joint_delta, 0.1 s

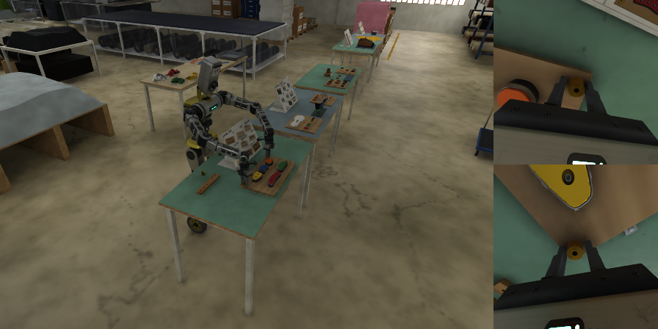R joints 78 39 -99 58 -89 70 130, 556 -318 37, 2 0 -100, 94 -35 1, 35. L joints 79 14 -102 57 -91 73 -131, 545 102 34, -2 1 -100, -8 100 1, 35. Torso joints 487. Base. Camera 1368 -1855 1313, -39 74 -54, 88 47 1

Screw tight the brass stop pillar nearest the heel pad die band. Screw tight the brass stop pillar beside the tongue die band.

R498496503496496506205500 L503503497503503495794500 B500500500
